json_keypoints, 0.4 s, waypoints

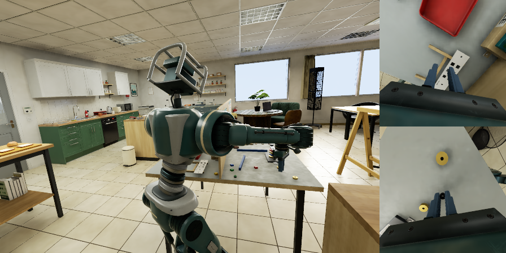R 542 -268 31, 0 0 -100, -100 -4 0, 12. L 311 221 111, 0 1 -100, 75 -66 0, 26. Base. Camera -443 -628 492, 64 75 -19, 75 -66 -7
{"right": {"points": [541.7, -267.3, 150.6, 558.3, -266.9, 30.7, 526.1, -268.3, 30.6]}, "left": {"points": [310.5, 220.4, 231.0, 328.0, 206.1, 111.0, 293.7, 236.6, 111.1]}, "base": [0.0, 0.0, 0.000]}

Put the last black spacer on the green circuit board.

{"right": {"points": [541.8, -268.0, 213.1, 552.1, -267.9, 93.1, 532.2, -268.7, 93.1]}, "left": {"points": [310.3, 220.2, 231.2, 327.9, 205.9, 111.2, 293.6, 236.4, 111.3]}, "base": [0.0, 0.1, 0.000]}
